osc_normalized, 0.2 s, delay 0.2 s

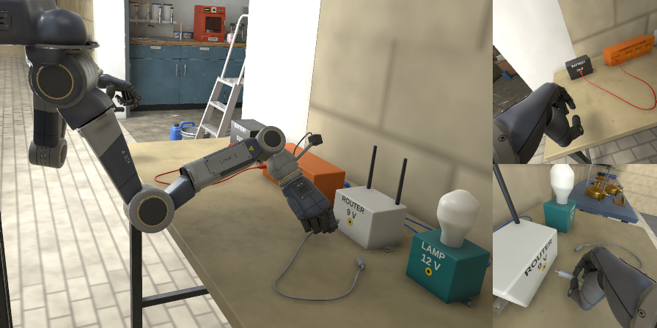R 604 -377 30, 45 -1 -89, -2 -100 0, 0, tips 17 35 107, 19 53 108, 7 44 66, -10 42 59, -22 40 54. L 310 329 153, 22 -33 -92, -97 -9 -21, 5, tips 18 -32 106, 18 -62 108, 6 -43 74, -10 -40 66, -21 -39 59. Base. Camera -1 -1150 499, 43 85 -32, 90 -43 7

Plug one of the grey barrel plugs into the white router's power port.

[0.028, -0.004, -0.003, -0.002, 0.084, -0.037, 1.00, 0.000, 0.000, 0.000, 0.000, 0.000, 0.000, 0.000, 0.000, 0.000, 0.000, 0.000, 0.000, 0.000, 0.000, 0.000, 0.000, 0.000, 0.000, 0.000, 0.000, 0.000, 0.89, 0.000, 0.000, 0.000, 0.000, 0.000, 0.000, 0.000, 0.000, 0.000, 0.000, 0.000, 0.000, 0.000, 0.000, 0.000, 0.000, 0.000, 0.000]
